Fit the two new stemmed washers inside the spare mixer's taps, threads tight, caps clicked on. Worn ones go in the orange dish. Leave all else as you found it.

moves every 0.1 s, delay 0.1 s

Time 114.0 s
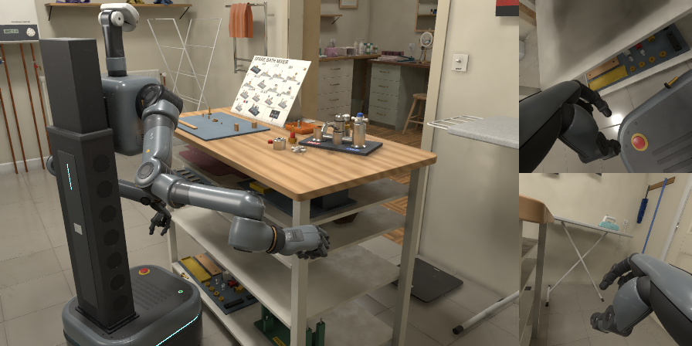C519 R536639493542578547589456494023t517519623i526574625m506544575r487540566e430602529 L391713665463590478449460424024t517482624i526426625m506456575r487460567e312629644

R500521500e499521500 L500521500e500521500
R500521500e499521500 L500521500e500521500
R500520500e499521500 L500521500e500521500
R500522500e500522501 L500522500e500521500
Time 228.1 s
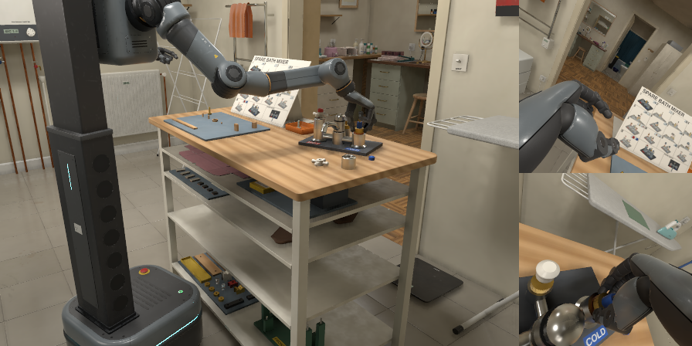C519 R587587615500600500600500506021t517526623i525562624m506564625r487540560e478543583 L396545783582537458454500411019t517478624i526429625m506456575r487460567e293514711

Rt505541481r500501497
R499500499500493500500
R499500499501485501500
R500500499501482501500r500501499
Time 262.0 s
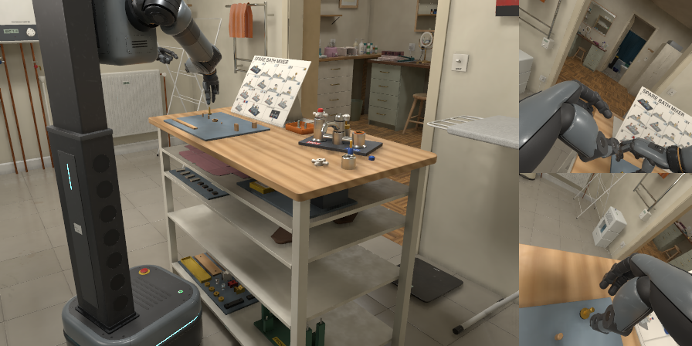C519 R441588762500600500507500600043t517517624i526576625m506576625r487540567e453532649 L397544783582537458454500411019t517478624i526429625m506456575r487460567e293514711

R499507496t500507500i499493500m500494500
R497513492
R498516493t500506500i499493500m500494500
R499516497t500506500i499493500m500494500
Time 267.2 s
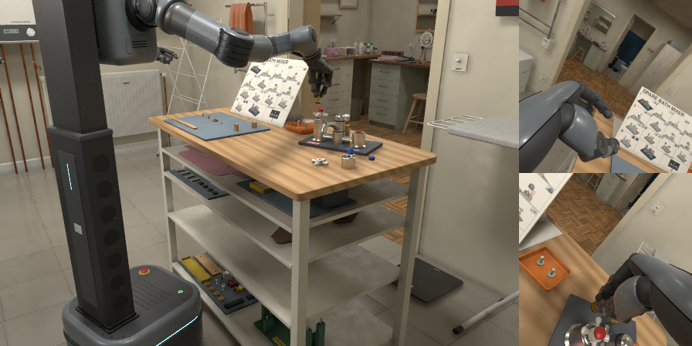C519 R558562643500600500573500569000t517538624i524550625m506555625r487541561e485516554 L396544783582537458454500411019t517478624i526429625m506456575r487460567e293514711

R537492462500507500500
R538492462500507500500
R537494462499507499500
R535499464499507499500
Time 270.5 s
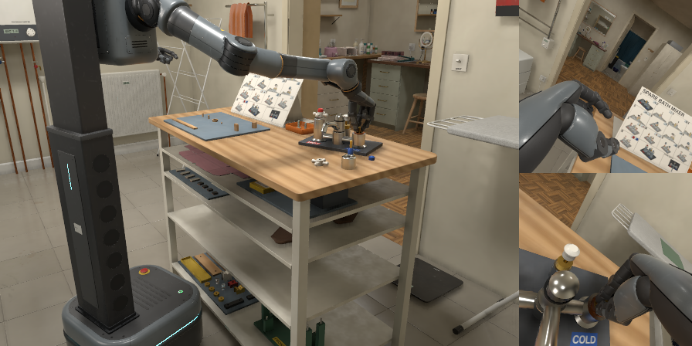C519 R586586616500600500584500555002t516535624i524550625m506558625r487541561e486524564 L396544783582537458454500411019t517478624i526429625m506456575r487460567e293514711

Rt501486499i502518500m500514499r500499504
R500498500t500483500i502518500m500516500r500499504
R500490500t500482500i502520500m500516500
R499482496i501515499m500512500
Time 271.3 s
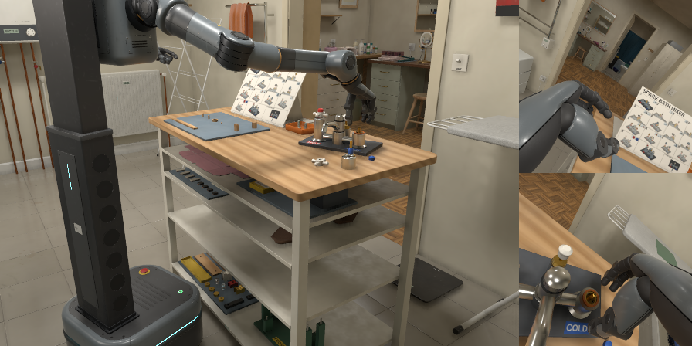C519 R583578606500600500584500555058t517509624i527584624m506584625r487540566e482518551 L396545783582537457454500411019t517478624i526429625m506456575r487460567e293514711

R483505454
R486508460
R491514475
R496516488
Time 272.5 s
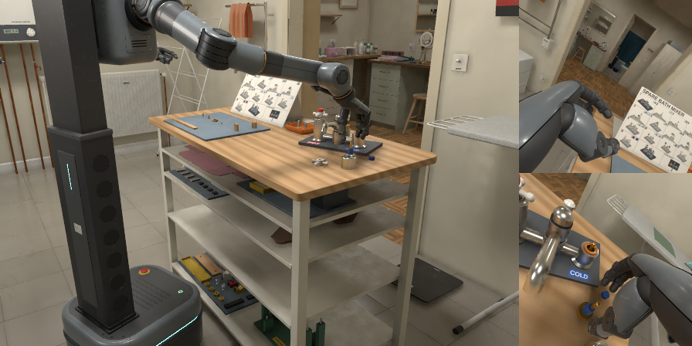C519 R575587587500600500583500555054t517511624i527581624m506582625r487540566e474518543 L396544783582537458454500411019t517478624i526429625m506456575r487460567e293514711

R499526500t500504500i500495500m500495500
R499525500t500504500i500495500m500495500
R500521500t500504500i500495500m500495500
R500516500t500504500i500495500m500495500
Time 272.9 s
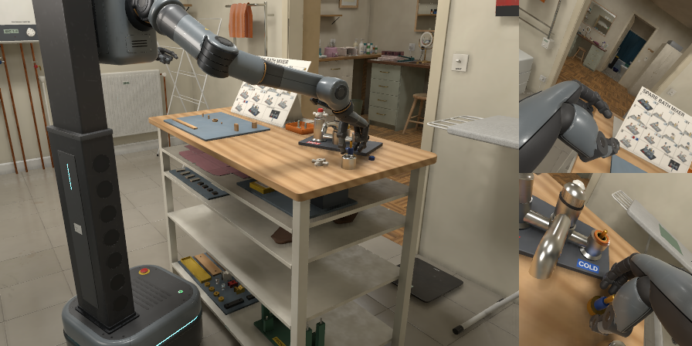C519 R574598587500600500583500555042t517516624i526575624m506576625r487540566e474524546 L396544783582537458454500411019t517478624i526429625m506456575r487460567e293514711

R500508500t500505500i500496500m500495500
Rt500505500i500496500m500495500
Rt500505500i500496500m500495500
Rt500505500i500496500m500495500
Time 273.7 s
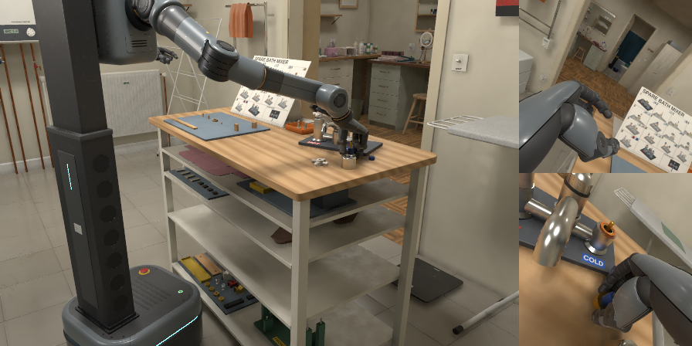C519 R575603587500600500583500555025t517524624i525565625m506565625r487540566e474526548 L396544783582537458454500411019t517478624i526429625m506456575r487460567e293514711

Rt501513498i500499499m500497498r500500498
Rt501516497i500497498m500495498r500500497
Rt501511498i500496499
Rm500494498r500500497
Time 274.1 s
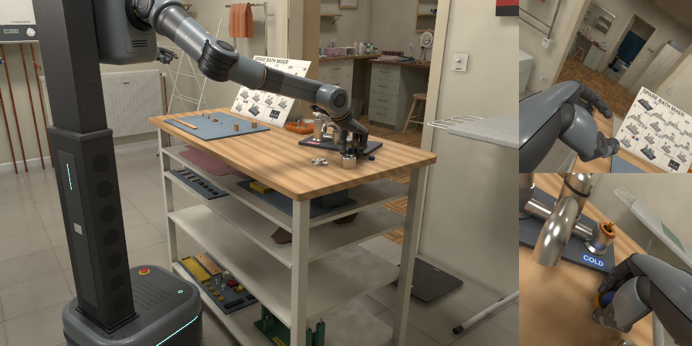C519 R575603587500600500583500555023t517526624i525565624m506566625r487540564e474526548 L396544783582537458454500411019t517478624i526429625m506456575r487460567e293514711

R500498500r500500497
R500491500
R501482501r500500497
R502475504
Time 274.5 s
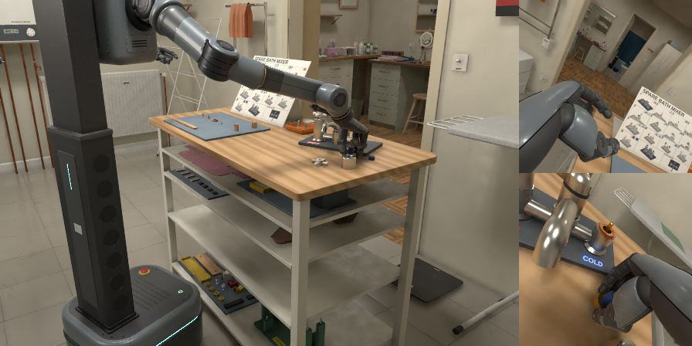C519 R575600587500600500583500555023t517526624i525565625m506565625r487540561e474524547 L397544783582537458454500411019t517478624i526429625m506456575r487460567e293514711

R504469510500498500500
R509470522500494500500t501511497i500495498m500493498r500501498
R515471534500490500500t501513497i500494498
R518472540500489501500m500492497
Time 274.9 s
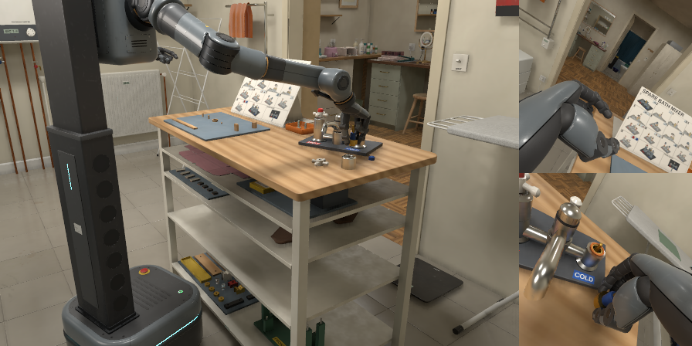C519 R577589592500600500581500558022t517526624i525565625m506565625r487541558e476521547 L396544783582537458454500411019t517478624i526429625m506456575r487460567e293514711

R518473539500489501500r500501499
R516476537500489500500
R513482532500491500500r500501499
R508495521501494500500
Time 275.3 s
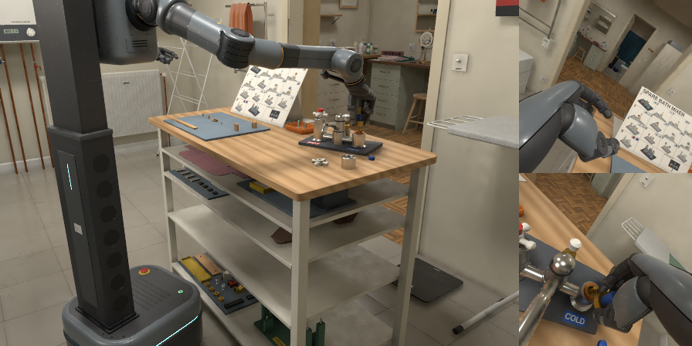C519 R584578609500600499570501571022t517526624i525565624m506565625r487542557e486518558 L397545783582537458454500411019t517478624i526429625m506456575r487460567e293514711

R503508509
R501509503
hold
hold
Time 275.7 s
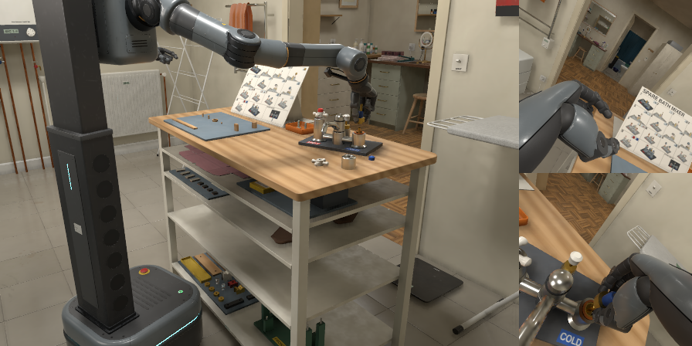C519 R586579615499600500566500575022t517526624i525565624m506565625r486542556e489519565 L396545783582537458454500411019t517478624i526429625m506456575r487460567e293514711

hold
R499504500
R498510500499501499500
R498513500
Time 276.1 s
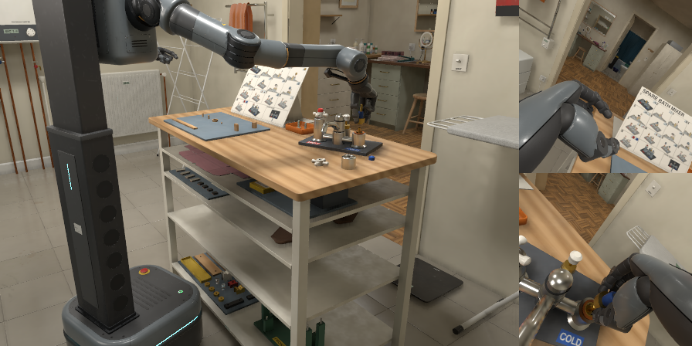C519 R586579615500600500566500575022t517526624i525565624m506565625r486542556e489520565 L396544783582537458454500411019t517478624i526429625m506456575r487460567e293514711

R499512500500500500500
R500511500
R500509500500501500500
R500506500500508500500
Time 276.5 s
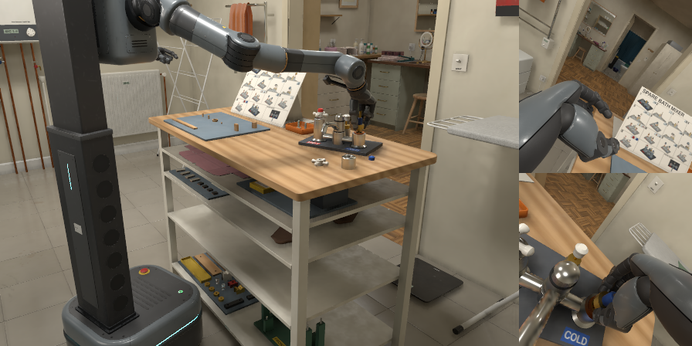C519 R586585615500600500567500575022t517526624i525565624m506565625r486542556e489522567 L397544783582537458454500411019t517478624i526429625m506456575r487460567e293514711

R500503500500516499500
R499502500500519499500
R500502500500519500500
R500502500500520500500
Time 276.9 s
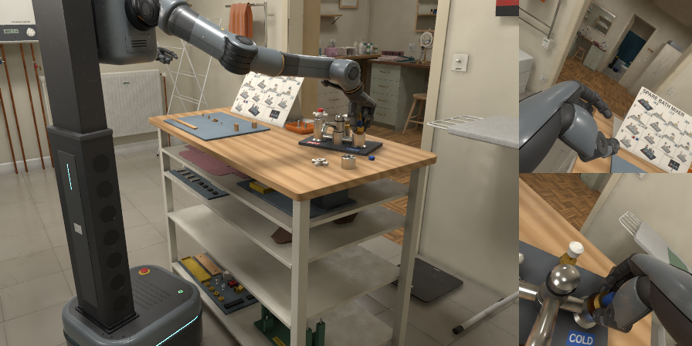C519 R586587615500600500582500557022t516526624i525564624m506565624r486542556e486524564 L396544783582537458454500411019t517478624i526429625m506456575r487460567e293514711

R500502501500520500500
R500502501500519500500e497506501
R500502501500518500500
R500502500500512500500
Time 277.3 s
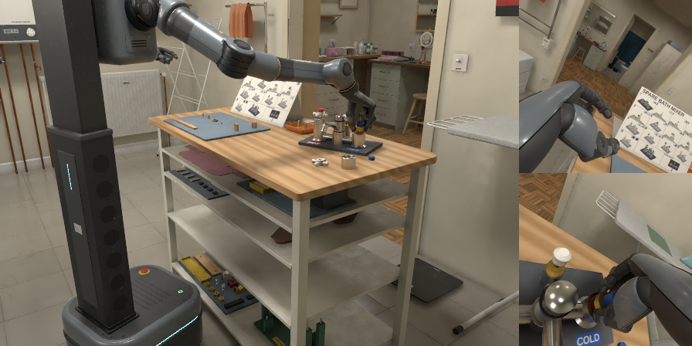C519 R586587615500600500594500535022t516526624i525564624m506565624r486542556e485526564 L396544783582537458454500411019t517478624i526429625m506456575r487460567e293514711

hold
Rt503514497
hold
Rt502510498i500497499m500494498
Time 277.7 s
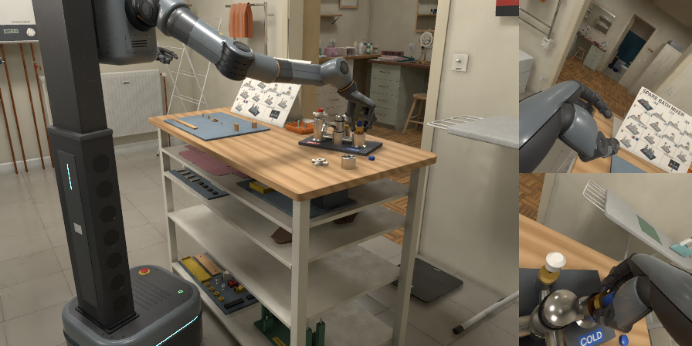C519 R586587615500600500597500525022t516526624i525564624m506565624r486542556e484527565 L396544783582537458454500411019t517478624i526429625m506456575r487460567e293514711

R500500500500501500500t500503500i500499500m500498500
R501499500499502500500t499499500i500501500m500501500
R501499499t500499500i500501500m500501500
R501499499500500500500t500499500i500502500m500502500
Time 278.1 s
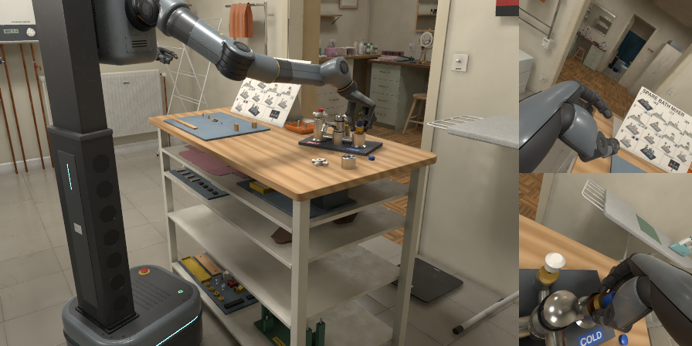C519 R586586615500600500597500524024t516525624i525564624m506566625r486542556e485527565 L396544783582537458454500411019t517478624i526429625m506456575r487460567e293514711

R501499499501495500500t500498500i500503500m500503500
R500499500500490500500t500495499i501506500m500506499r500499502
R500500500500488500500t500489499i501511500m500511500r500499505
R501500498500488500500i501511500m500511500r500499505
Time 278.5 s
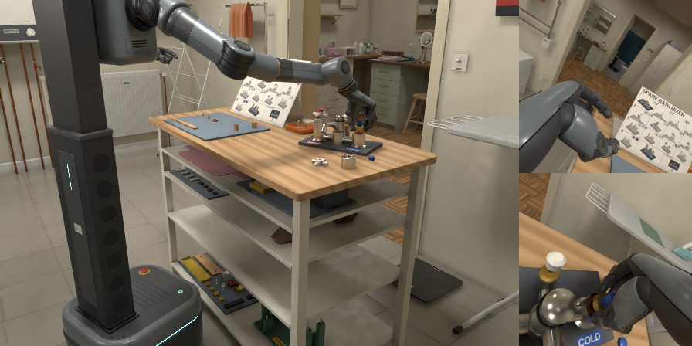C519 R587586615500600500594500533033t516520624i526569624m506571624r487542557e485526564 L396544783582537458454500411019t517478624i526429625m506456575r487460567e293514711

R508500493500489501500t501495500i501508500r500499506
R516500489500489501500r500499505
R524499494500489500500r500499504
R525499503500490500500
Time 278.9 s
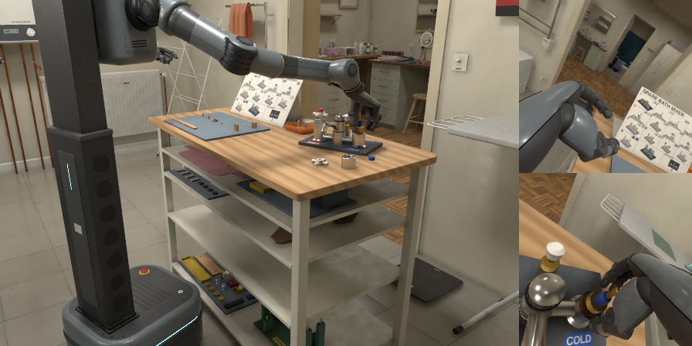C519 R590586613500600500588501547050t517513623i526579624m506580625r487540564e488524566 L396544783583537458454500411019t517478624i526429625m506456575r487460567e293514711

R508500509500494500500r500500501
R489500511r500500501
R481499511
R483499517
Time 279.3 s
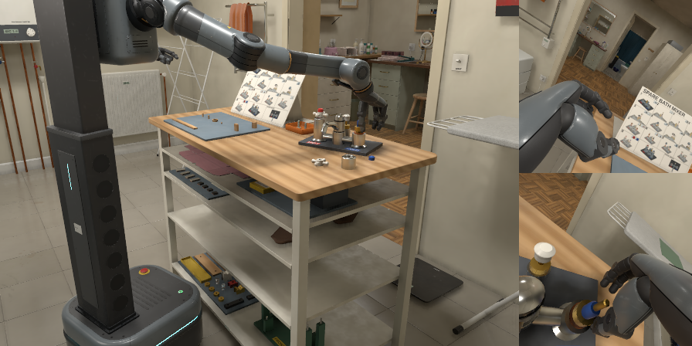C519 R594586615500600499583501555049t514514623i527579624m506580625r487540566e491522573 L397545784582538457454500411019t517478624i526429625m506456575r487460567e293514711

R494500523t505502501
R507500527t506505501 L499502503
R520500522t506509500
R531500512t503515500
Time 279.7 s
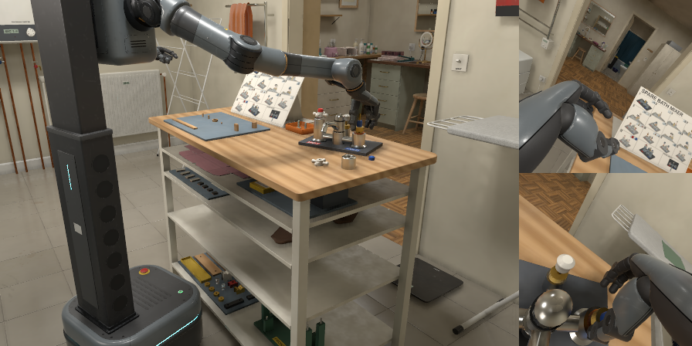C519 R591586622499600500584501555061t517502624i527579624m506580625r487540567e490524574 L396544783582537457454500411019t517478624i526429625m506456575r487460567e293514711

R526500490t499513499
R512500470t498503500 L502499498
R495499469t497498500 L501498497
R480498483e484517453
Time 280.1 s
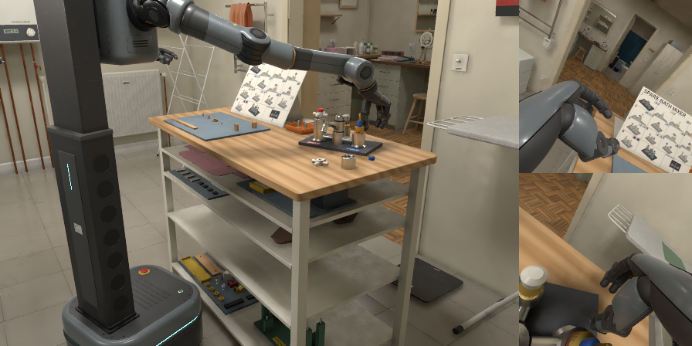C519 R601587620500600500583501555046t519517623i527579624m506580625r487540567e496519589 L396545784583537458455500411019t517478624i526429625m506456575r487460567e292514711

R474500496t499497500e481517456 L500499499
R477501508
R484501520t502495500 L498501502
R496501526t504498500
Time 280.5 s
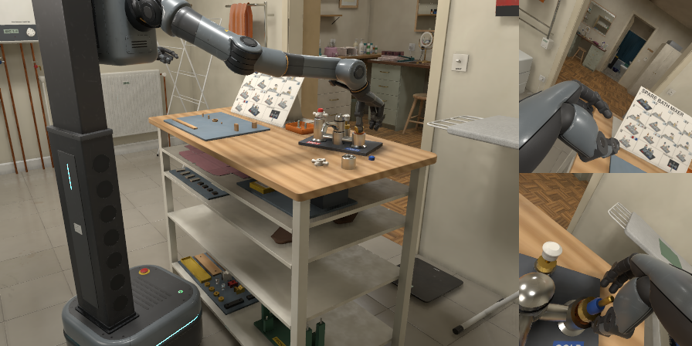C519 R592586615500600499584500555050t513513623i527579624m506580625r487540567e489525571 L397544782582537457454500411019t517478624i526429625m506456575r487460567e293514711

R508501527t506503501 L498502502
R522500521t506509501
R531500511t502514501
R525499489t498514500
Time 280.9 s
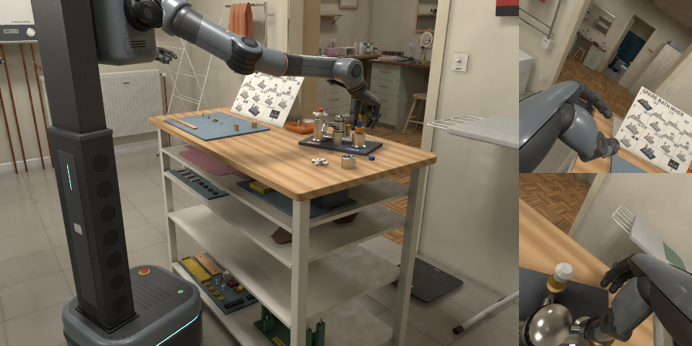C519 R594587624500600500584500555059t521504624i527579624m506580625r487540567e492524581 L395544783583537458454500411019t517478624i526429625m506456575r487460567e293515711

R511500469t498506500 L503499499
R494499470t498500500
R479498484t498497500e482520457 L499498497
R474499497
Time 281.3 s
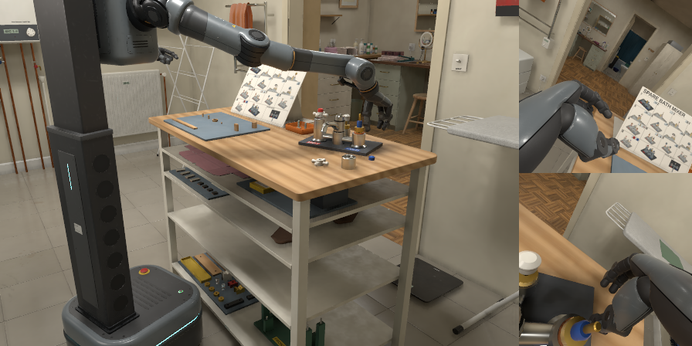C519 R600587617500600500584500555047t518516624i527579624m506580625r487540567e494521584 L397545783582537458454500411019t517478624i526429625m506456575r487460567e293515711

R478501510
R485501521t502496500 L499501503
R496501526t504499500
R508501526t506504500 L498501501
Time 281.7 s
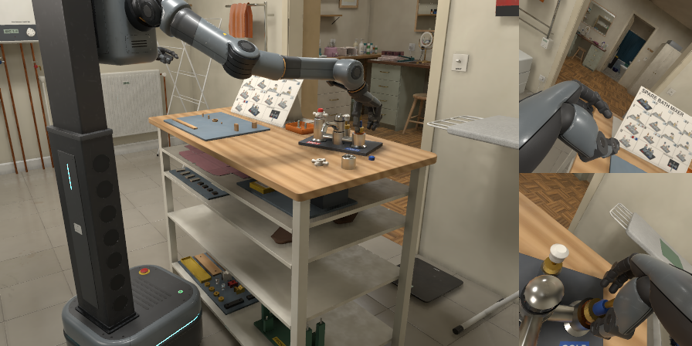C519 R591587617500600499584500555054t513509623i527579624m506580625r487540567e488527572 L397544783582537457454500411019t517478624i526429625m506456575r487460567e293514711

R522500521t506509500 L499501501
R530499512t503515500
R525499490t498516500
R512500470t497506500 L503500499
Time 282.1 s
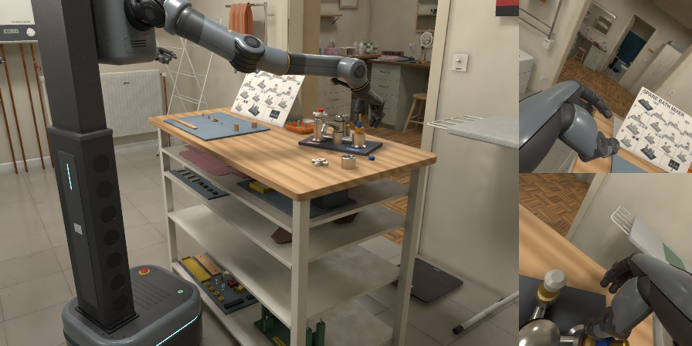C519 R597587625500600500584500555053t521511623i527579624m506580625r487540567e494523588 L395545783583537458455500411019t517478624i526429625m506456575r487460567e292514711

R495499470t497499500 L502498497
R479499484
R474499497e480521459
R477501510t501496500 L499501501
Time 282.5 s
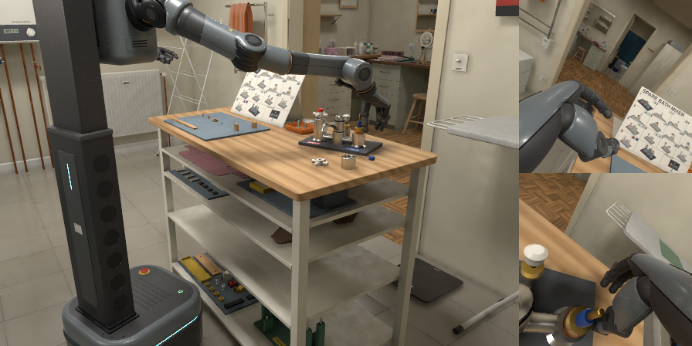C519 R597587615500600499584500555046t516517623i527579624m506580625r487540567e492524580 L397544783582537458454500411019t517478624i526429625m506456575r487460567e293514711

R485501521 L498502502
R496501526t504499501
R509501526t505504501 L499501502
R522500521t505509501
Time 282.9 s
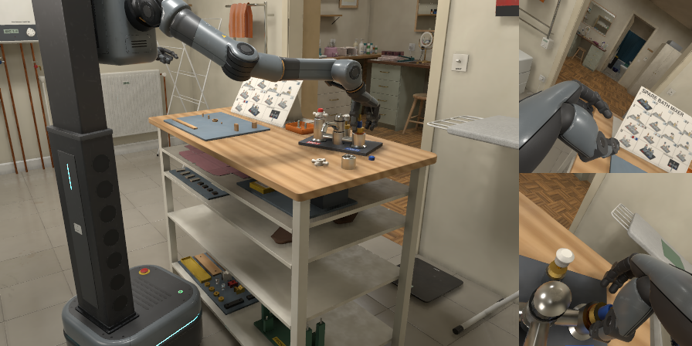C519 R591587620500600499584501555061t515502623i527579624m506580625r487540567e489528578 L396544783582537457454500411019t517478624i526429625m506456575r487460567e293515711

R530500512t502515501 L501501501
R525499489t498515500 L503500500
R512500470t498506499 L503499499
R494499470t498500499 L501498497
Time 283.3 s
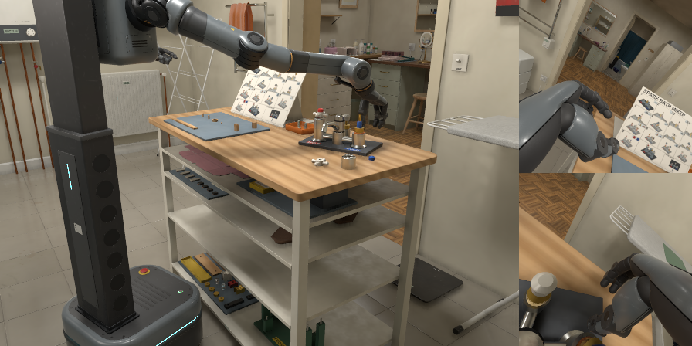C519 R600587624500600500584501555049t519515624i527579624m506580625r487540567e495521592 L396545784583537458455500411019t517478624i526429625m506456575r487460567e292514710

R480497484t498497500
R475499496 L499499499
R478501509t501495500
R484502520t502496500 L499502503
